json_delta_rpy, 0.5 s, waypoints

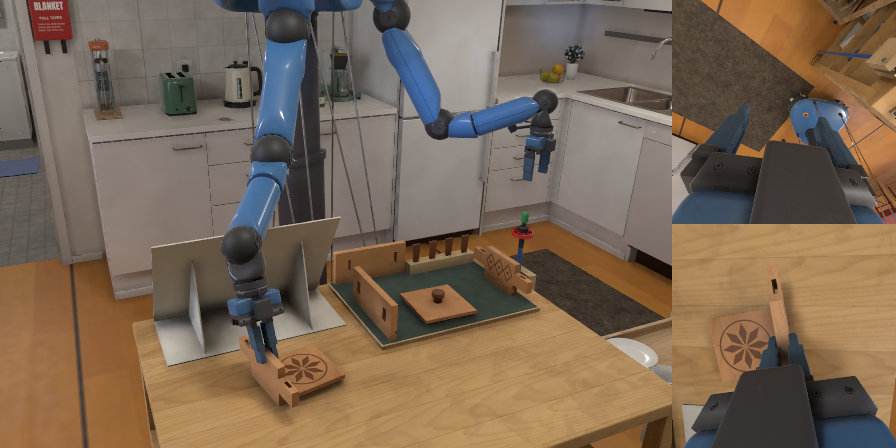R 486 -720 86, 38 -9 -92, -24 -97 0, 15. L 482 412 189, 0 0 -100, 0 -100 0, 94. Base. Camera 1283 -1390 809, -62 68 -39, 74 68 1

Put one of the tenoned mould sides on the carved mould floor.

{"right": {"position": {"x": 3.9, "y": 13.5, "z": -3.0}, "rotation": {"roll": -0.1, "pitch": -0.1, "yaw": 0.0}, "grip": 0.00}, "left": {"position": {"x": -0.5, "y": 0.4, "z": -0.2}, "rotation": {"roll": 0.1, "pitch": 0.0, "yaw": 0.0}}}
